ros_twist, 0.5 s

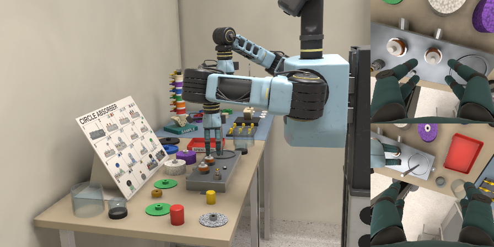R 363 -300 262, 1 0 -100, 34 -94 0, 112, tips 19 -66 131, 19 66 131, -19 66 131, -19 -66 131. L 379 -120 93, -1 1 -100, 23 -97 -2, 53, tips 18 35 131, 19 -34 131, -19 -34 131, -19 34 131. Base. Camera 77 1169 506, 29 -93 -23, -96 -28 -5

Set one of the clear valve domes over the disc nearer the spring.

right_twist: {linear: {x: 0.000, y: 0.001, z: 0.000}, angular: {x: 0.00, y: 0.00, z: 0.00}}
right_gripper: {position: 0.112}
right_thumb: {thumb_x: 0.000, thumb_y: 0.000, thumb_z: 0.000}
right_index: {index_x: 0.000, index_y: 0.000, index_z: 0.000}
right_middle: {middle_x: 0.000, middle_y: 0.000, middle_z: 0.000}
right_ring: {ring_x: 0.000, ring_y: 0.000, ring_z: 0.000}
left_twist: {linear: {x: 0.108, y: 0.200, z: 0.027}, angular: {x: -0.02, y: 0.00, z: 0.00}}
left_gripper: {position: 0.062}
left_thumb: {thumb_x: 0.000, thumb_y: 0.000, thumb_z: 0.000}
left_index: {index_x: 0.000, index_y: 0.000, index_z: 0.000}
left_middle: {middle_x: 0.000, middle_y: 0.000, middle_z: 0.000}
left_ring: {ring_x: 0.000, ring_y: 0.000, ring_z: 0.000}
cmd_vel: {linear: {x: 0.000, y: 0.000}, angular: {z: 0.000}}
